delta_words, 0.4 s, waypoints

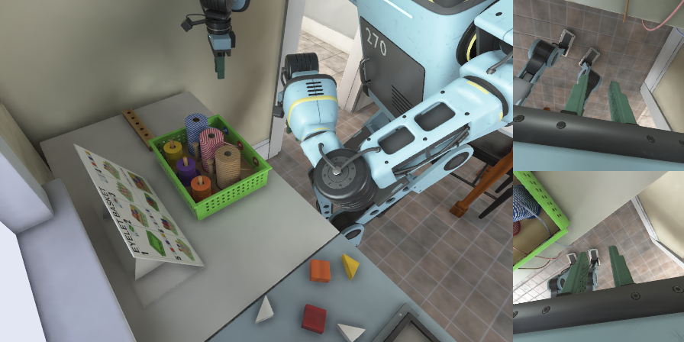R -86 458 810, -1 100 -1, -26 0 96, 30. L 144 548 644, 9 99 5, -59 1 80, 30. Base. Camera 1327, 4 75 67, 100 -6 0

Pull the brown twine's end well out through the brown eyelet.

R right 1 down 1 ccw 1 L left 6 up 23 near 5 tipnear 3 tipleft 4 B500500500
